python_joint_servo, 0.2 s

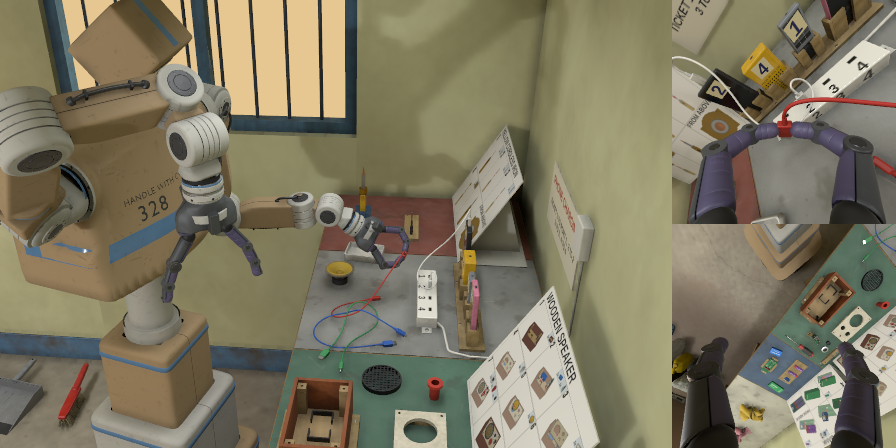R joints 145 31 -116 107 -84 45 107, 342 -260 1251, 0 0 -100, 64 77 0, 126, tips 0 -74 146, 0 74 147. L joints -5 2 27 100 -14 -39 54, 461 468 909, 80 24 -54, -15 -80 -58, 11, tips 0 15 130, 0 -12 130. Torso joints 613. Base. Camera 858 -1056 1854, -32 82 -48, 93 36 -1
right.servo_j([2.524, 0.544, -2.017, 1.860, -1.462, 0.777, 1.871])
right.gripper.move(0.126)
right.move_thumb(0.000, -0.074, 0.146)
right.move_index(0.000, 0.074, 0.147)
left.servo_j([-0.079, 0.044, 0.470, 1.746, -0.242, -0.674, 0.937])
left.gripper.move(0.011)
left.move_thumb(0.000, 0.015, 0.130)
left.move_index(0.000, -0.012, 0.130)
torso.move(0.613)
base.move(0.000, 0.000, 0.000)

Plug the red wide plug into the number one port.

left.servo_j([-0.041, 0.027, 0.576, 1.685, -0.337, -0.589, 1.121])
left.gripper.move(0.000)
left.move_thumb(0.000, 0.009, 0.126)
left.move_index(0.000, -0.002, 0.125)
